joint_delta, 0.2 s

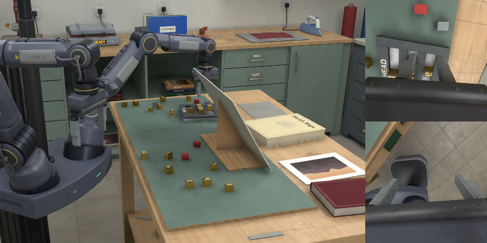R joints -8 3 5 89 -20 93 13, 381 -246 1095, 0 0 -100, -1 -100 0, 110. L joints 39 31 -25 53 2 81 68, 360 664 946, -1 0 -100, 81 58 -1, 40. Torso joints 434. Base. Camera 1107 -1228 1587, -39 85 -36, 91 41 0

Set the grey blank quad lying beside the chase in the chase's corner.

L580579505347541560485500 B500500500
